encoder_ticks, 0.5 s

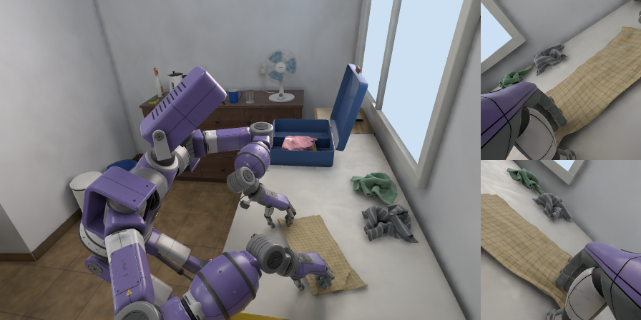R joints 99 58 -62 110 63 -57 22, 582 -170 20, 12 7 -99, 86 50 14, 37, tips 15 21 124, 21 73 125, 4 73 125, -12 73 121. L joints 125 29 -95 128 47 -104 111, 481 46 19, 10 3 -99, -96 -26 -10, 37, tips 15 -21 124, 21 -73 125, 4 -73 125, -12 -73 122. Torso joints 282. Base. Camera 555 -680 690, -23 84 -49, 97 22 -7
3171,2703,1346,3303,2768,1398,2293,37,15,21,124,21,73,125,4,73,125,-12,73,121,3466,2373,970,3508,2582,865,3313,37,15,-21,124,21,-73,125,4,-73,125,-12,-73,122,282,0,0,2048

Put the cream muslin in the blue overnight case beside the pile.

3258,2698,1356,3314,2827,1301,2315,40,15,19,124,21,75,125,4,75,125,-12,75,121,3565,2406,1004,3521,2692,923,3218,40,14,-20,125,21,-75,125,4,-75,125,-12,-75,122,282,0,0,2048
